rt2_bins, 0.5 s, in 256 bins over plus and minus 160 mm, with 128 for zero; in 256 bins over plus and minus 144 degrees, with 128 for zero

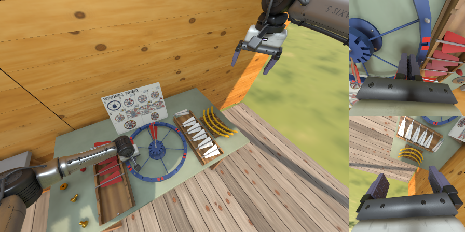R 616 -287 606, 0 -1 -100, 55 83 -1, 94. L 497 223 114, 2 2 -100, -41 91 0, 6. Base. Head -3 52. Camera 235 -4 820, 62 -4 -78, -6 -100 0

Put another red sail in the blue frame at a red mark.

0 128 128 128 128 128 128 0 191 68 120 129 128 162 255 128 128 128 128 128
